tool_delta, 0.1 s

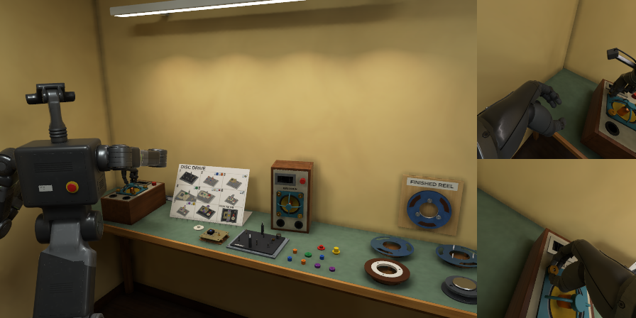R -643 682 2019, -1 100 1, 57 0 82, 15, tips 14 32 124, 24 61 125, 6 63 125, -10 42 56, -22 41 52. L -887 615 1845, 64 71 30, 42 0 -91, 29, tips 15 -25 124, 24 -68 125, 6 -69 126, -10 -40 66, -21 -39 60. Base. Camera 836, -1 26 96, 100 2 0

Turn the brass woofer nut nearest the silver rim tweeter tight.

R501500500500499554485t503514496i499493498m500494498r500502499l500501499 L500500500500500500501t500501500m500500500r500500499l500500500 B500500500
